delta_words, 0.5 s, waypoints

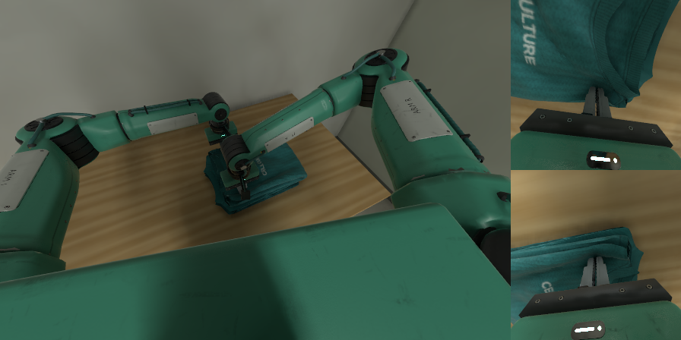R -47 553 273, 0 100 0, -91 0 -41, 4. L -125 555 457, 0 100 0, -92 0 -40, 4. Base. Head -10 57. Camera 632, 0 84 54, 100 0 0

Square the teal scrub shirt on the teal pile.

R left 6 down 2 near 5 tipaway 0 open 3 L left 7 down 2 near 6 tipaway 0 open 3 B500500500 E501500
